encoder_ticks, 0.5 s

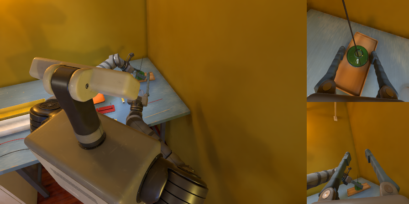R joints 31 -1 -68 102 78 60 76, 513 177 283, 78 30 55, 40 -92 -6, 50. L joints 65 35 -51 36 -105 59 -62, 820 397 35, 63 -35 -69, -48 -88 0, 88. Camera -140 -273 818, 64 37 -68, 50 -87 -1
2396,2037,1269,3206,2935,2725,2917,50,2791,2442,1464,2455,852,2716,1346,88

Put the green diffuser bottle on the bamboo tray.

2396,2037,1269,3206,2935,2725,2917,50,2767,2507,1460,2569,839,2724,1409,88
